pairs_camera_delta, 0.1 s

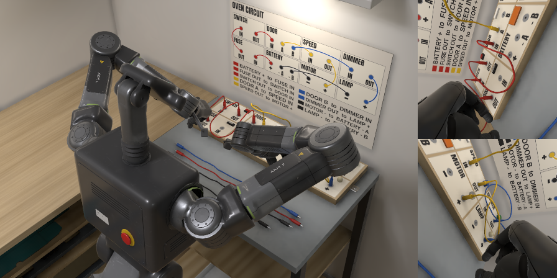R 238 109 1499, 43 86 29, 62 -51 60, 4, tips 16 33 125, 16 61 126, 6 44 74, -10 40 66, -21 39 59. L -51 -52 1708, -34 42 84, -77 39 -51, 4, tips 15 -32 124, 16 -60 125, 7 -43 74, -10 -40 66, -22 -39 60. Base. Camera 1186, -5 -76 -65

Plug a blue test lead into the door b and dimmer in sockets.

R: position x=+5 y=+29 z=-13 rotation rx=-5.3 ry=+6.9 rz=-4.5 grip=-1 thumb thumb_x=+0 thumb_y=+0 thumb_z=+0 index index_x=+0 index_y=+0 index_z=+0 middle middle_x=+0 middle_y=+0 middle_z=+0 ring ring_x=+0 ring_y=+0 ring_z=+0 little little_x=+0 little_y=+0 little_z=+0 | L: position x=-27 y=+13 z=+9 rotation rx=+7.9 ry=-5.6 rz=+2.1 grip=-1 thumb thumb_x=+0 thumb_y=+0 thumb_z=+0 index index_x=+0 index_y=+1 index_z=+0 middle middle_x=+0 middle_y=+0 middle_z=+0 ring ring_x=+0 ring_y=+0 ring_z=+0 little little_x=+0 little_y=+0 little_z=-1 | base forward=+0 left=+0 turn_left=+0.0
